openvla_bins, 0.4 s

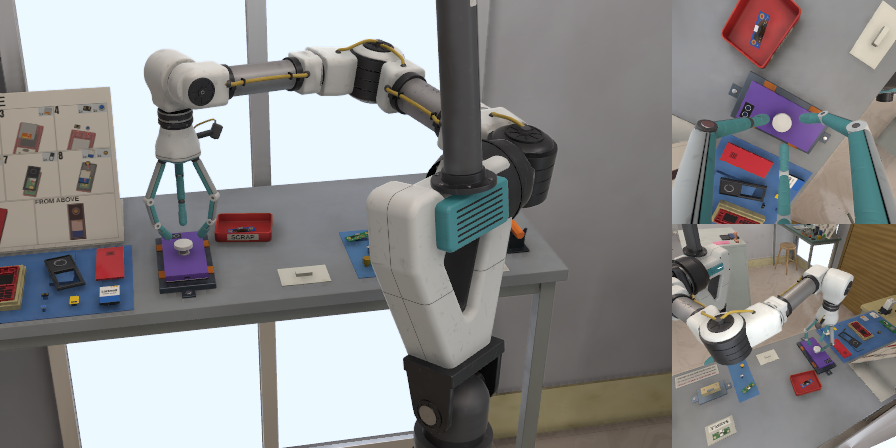R -276 8 1755, -1 89 46, 18 46 -87, 52, tips 0 -32 199, 29 17 200, -27 16 199. Base. Camera 901, 0 -89 -46

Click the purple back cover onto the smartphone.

151 127 106 128 128 128 76 128 127 128 128 128 128 128 128 128 128 128 128
